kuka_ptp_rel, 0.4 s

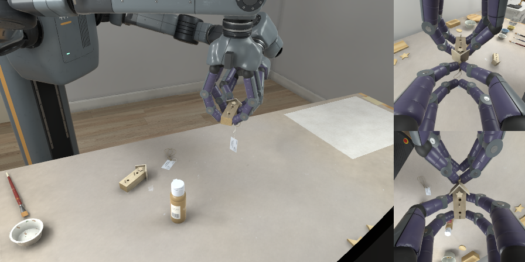R joints -62 145 61 64 -64 90 -158, 721 -217 190, 0 0 -100, 100 1 0, 19, tips 22 -18 175, 22 20 175, -22 20 175, -22 -19 175. L joints 73 22 -67 63 -65 65 -150, 722 -139 162, 1 -82 -57, -100 -1 1, 0, tips 22 9 176, 22 -9 176, -22 -9 177, -22 7 177. Torso joints 461. Camera 863 -843 525, -29 80 -52, 94 35 2

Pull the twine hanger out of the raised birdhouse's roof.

R: PTP_REL {A1 0.02, A2 0.04, A3 0.00, A4 -0.08, A5 0.02, A6 0.05, A7 -0.03}
R: GRIP(4.4)
L: PTP_REL {A1 -0.22, A2 0.75, A3 0.23, A4 0.52, A5 0.11, A6 0.26, A7 -0.18}
L: GRIP(0.3)
L: SET_thumb({thumb_x 0.0, thumb_y -6.7, thumb_z -3.0})
L: SET_index({index_x 0.0, index_y 7.5, index_z -3.2})
L: SET_middle({middle_x 0.0, middle_y 6.7, middle_z -3.7})
L: SET_ring({ring_x 0.0, ring_y -6.2, ring_z -4.5})
